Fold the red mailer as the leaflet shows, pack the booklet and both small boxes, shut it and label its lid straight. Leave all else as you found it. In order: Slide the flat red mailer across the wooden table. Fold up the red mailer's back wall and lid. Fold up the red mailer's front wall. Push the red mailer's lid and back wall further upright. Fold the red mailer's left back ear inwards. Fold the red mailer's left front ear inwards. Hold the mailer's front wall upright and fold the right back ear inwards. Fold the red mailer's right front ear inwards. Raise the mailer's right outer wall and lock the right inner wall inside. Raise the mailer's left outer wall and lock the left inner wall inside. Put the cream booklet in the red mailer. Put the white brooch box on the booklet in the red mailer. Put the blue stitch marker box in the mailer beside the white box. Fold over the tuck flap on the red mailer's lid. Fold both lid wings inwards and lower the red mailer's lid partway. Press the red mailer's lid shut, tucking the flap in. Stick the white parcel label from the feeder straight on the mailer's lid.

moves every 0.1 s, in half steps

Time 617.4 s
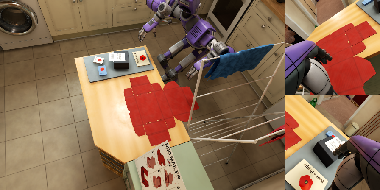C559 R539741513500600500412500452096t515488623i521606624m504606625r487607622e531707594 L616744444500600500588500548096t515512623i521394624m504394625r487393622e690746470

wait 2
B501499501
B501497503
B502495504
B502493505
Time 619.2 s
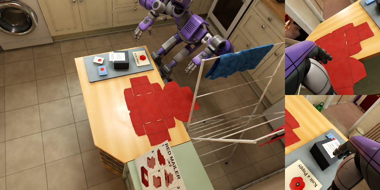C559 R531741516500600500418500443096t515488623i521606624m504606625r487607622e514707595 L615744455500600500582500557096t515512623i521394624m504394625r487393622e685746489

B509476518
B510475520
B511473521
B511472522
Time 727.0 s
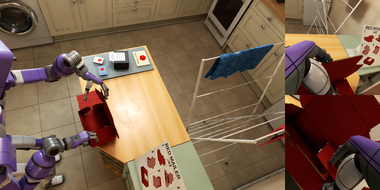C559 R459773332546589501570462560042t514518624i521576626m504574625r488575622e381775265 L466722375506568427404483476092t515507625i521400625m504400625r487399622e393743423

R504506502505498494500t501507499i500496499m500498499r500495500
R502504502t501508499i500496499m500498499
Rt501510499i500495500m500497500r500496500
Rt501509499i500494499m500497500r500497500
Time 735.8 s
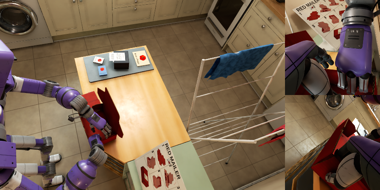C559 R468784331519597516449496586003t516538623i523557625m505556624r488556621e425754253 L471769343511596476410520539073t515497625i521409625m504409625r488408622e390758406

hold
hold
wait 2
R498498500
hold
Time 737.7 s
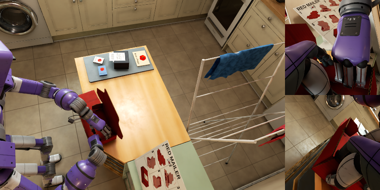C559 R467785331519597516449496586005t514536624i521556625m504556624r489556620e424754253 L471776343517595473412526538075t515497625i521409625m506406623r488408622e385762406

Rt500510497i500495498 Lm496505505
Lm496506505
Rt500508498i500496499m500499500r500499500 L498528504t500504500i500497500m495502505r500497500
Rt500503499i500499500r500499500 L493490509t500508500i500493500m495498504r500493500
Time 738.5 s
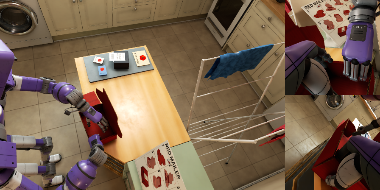C559 R467785331518597516449495586009t514534624i521558626m504558625r488558621e425754253 L464767353511595472408521534088t515505625i521402625m501402628r487401622e382760414

R498482500t500494500i500506500m500506500r500507500 L437494597489488511500m502499498
R498460500t501489500i500511500m500512500r500512500 L435494597493484507500m502500499
R496442498t501485500i500516500m500514500r500511500 L437492593500478502500
R496434498t501482501i500518500m500516501r500513500 L438488591506474499500
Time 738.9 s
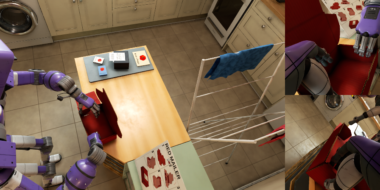C559 R467777331519597516449496586030t514524624i521569626m504569625r488569621e427752253 L450766373511594469404518521088t515505625i521402625m504401626r488401622e363758427

R498436500500502500500t501481500i500519500m500517501r500517500 L440488589510470495500
R501462508498514504500t501484500i500516500m500517500r500515501 L455494572511468489500
R505490514497530508500m500512500r500514500 L473500556511468487500
R506504519499538510500 L490506539510468483500
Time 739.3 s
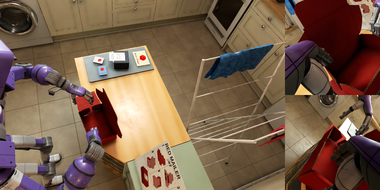C559 R467769332518598513459495591070t515504624i521590626m504589625r488587622e429750253 L441764390523595480403524500088t515505625i521402625m504402626r488401622e345755433

R508506519499538510500 L502508526508468481500
R508504521499538510500 L506512523508468479500
R506504521499536510500 L506512521508470481500
R506504523499536510500 L503508514505482488500
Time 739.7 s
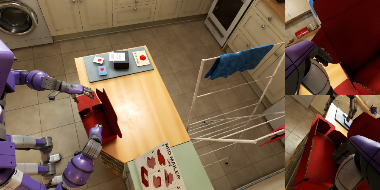C559 R468770337513599508486494599073t515502624i521591626m504590625r488591622e428752256 L442766396540591492410538480088t515505625i521402625m504402626r488401622e338761424

R508504523497538508500
R508502525497538508500 L502502500502498500500
R508502525499536510500
R510502525499536510500
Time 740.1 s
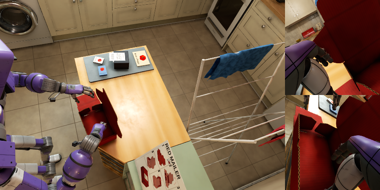C559 R470770342507600503515496599073t515502624i521591626m504590625r488591622e429755261 L443767396542591495411540478088t515505625i521402625m504402626r488401622e337763422

R510504525497536508500e499516536
R506510527499536508500
R504520522499532506500
R501540514500526502500
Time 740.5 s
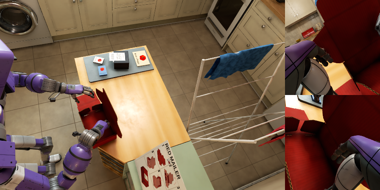C559 R471773347501600501541498591073t515502624i521591626m504590625r488591622e428758268 L443767396542591495411540478088t515505625i521402625m504402626r488401622e337763422

R497558510500522500500
R495564508500520500500
R495564508500518500500
R498560504500510498500
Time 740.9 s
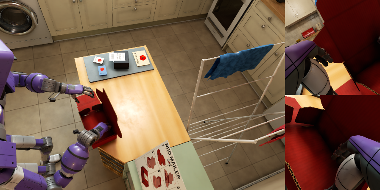C559 R470784348501600501553499585073t515502624i521591626m504590625r488591622e421764269 L443767396542591495411540478088t515505625i521402625m504402626r488401622e337763422

R498556502 L504500502
R500532500 L525500514
R496526496498500502500t500503501 L548504526
R498524496 L558504527
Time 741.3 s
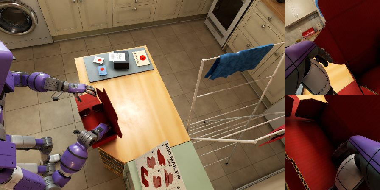C559 R471790349502600500556499583075t515500624i521591626m504591625r488591622e419765269 L447767399542591495411540478088t515505625i521402625m504402626r488401622e341762423

Rt500504501 L554504521m500499499
L547504514
Rt500505501 L539504508
Ri500499500m500499500 L518502502498504502500
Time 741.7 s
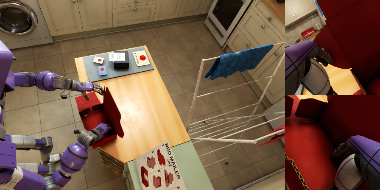C559 R471790349502600500556499583075t515501624i521591626m504591625r488591622e419765269 L457768403542591495411540478087t515505625i520404626m504402625r488401622e350763423

Rt501509500i500496500m500498500 L490498497495508506500i501498500
Rt501514500i500494500m500496500 L460490494493514513500i501497500
Rt501515500i500493500 L435486490488522523500
Rt501514501 L422488491481530528500m500500501
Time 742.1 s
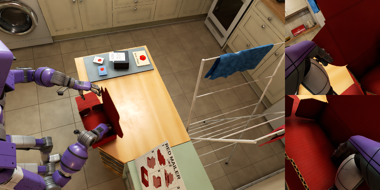C559 R470790349501600500556499583073t515501624i521589625m504590625r488591622e419765269 L449766401533593486406531485089t515505625i521401626m504401625r488401622e346757430

Rt500511501i500496501m500498501 L416494494475536534500i500501500
Rt500508501i500498501m500499501 L416502500467538537500
Rt500507500i500499500m500500501 L416508500461536537500
Rt500506501i500501500m500501500 L430524494456512520500e432456514
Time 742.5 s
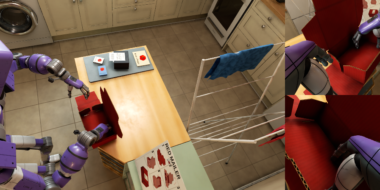C559 R470790349502600501556499583072t515501624i521588626m504589625r488591622e419765269 L430766399502592460400506507088t515505625i521402626m504401626r488401622e335741442

Rt500505501 L439544488451486508500
Rt500504501i500502500 L441556483450468501500e393502460
L436566478446460501500
L434572476442456499500
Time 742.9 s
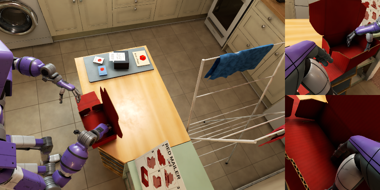C559 R470790349501600500556499583072t515501624i521588626m504589625r488591622e419765269 L416776394511571430401503487088t515505625i521402626m504401626r488401622e313741434

Rt500503500 L442582475440454493500
Rm500502500 L456592472443452485500
L483600468452454478500e472582315
L501602466460456472500e514576323
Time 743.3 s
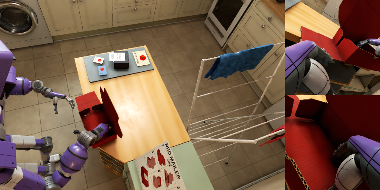C559 R470790349501600501556499583072t515501624i521588626m504590625r488591622e419765269 L408794388545534417412500453088t515505625i521402626m504401626r488401622e297756398

L508574473474468478500e529552376
L508540483487482489500
Ri500502500 L505516494494492495500
hold
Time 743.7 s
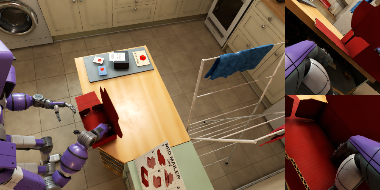C559 R470790349501600501556499583073t515501624i521588626m504590625r488591622e419765269 L409804384561517423421503438088t515505625i521402626m504401626r488401622e302764379

hold
hold
L525502508
L551502515
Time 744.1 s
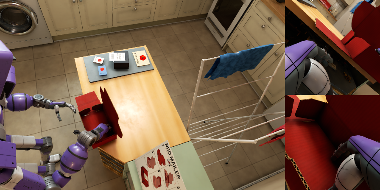C559 R470790349501600501556499583073t515501624i521588626m504590625r488591622e419765269 L411804384561517423421503438088t515505625i521402626m504401626r488401622e304765380

L560502520
L555496517
L533470513
L509440509506498501500
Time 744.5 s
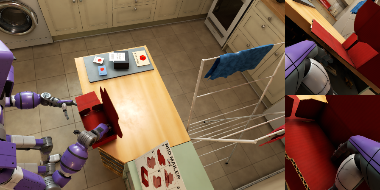C559 R470790349501600501556499583073t515501624i521588626m504590625r488591622e419765269 L422802388561516423421503438088t515505625i521402626m504401626r488401622e310768386

L500430498526498498500
L503438488549500494500e465470535
L509452487567506490500e478474544
L511466493575512489500e491478555
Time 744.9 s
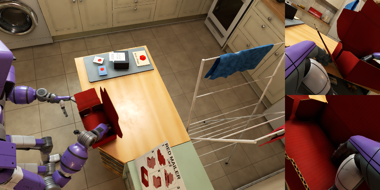C559 R470790349501600501556499583073t515501624i521588626m504590625r488591622e419765269 L422790387561539431421525444089t515505625i519401625m504401626r488401622e303762395

L512470501575524487500i502500500e505476575
L513468507575536489500e520470594
L519462510573542489500i503499500e533466599
L521458508569542488500e542468592
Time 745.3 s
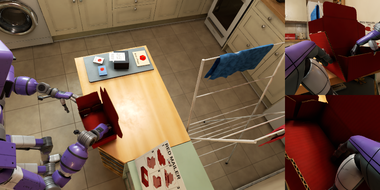C559 R470790349501600501556499583073t515501624i521588626m504590625r488591622e419765269 L424784389552568449416553486088t515505625i520403626m504401626r488401622e307755414

L526454502561542487500i503498499
L526454500553538491500
L518470500533524495500i501497499
hold
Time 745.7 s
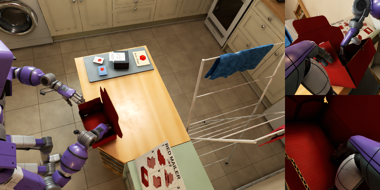C559 R470790349501600501556499583073t515501624i521588626m504590625r488591622e419765269 L428775390546582465422556529088t515505625i522403625m504401626r488401622e316750428

Li500497500
Li500498500
Li499498500
hold
L504502500
L506502501
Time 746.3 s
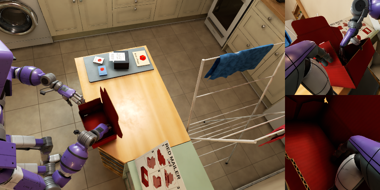C559 R470790349501600501556499583073t515501624i521588626m504591625r488591622e419765269 L428775390546581465422556529089t515505625i521401625m504401626r488401622e316750428

hold
hold
hold
L519482492510514501500t500495500i500505500m500504500r500505500
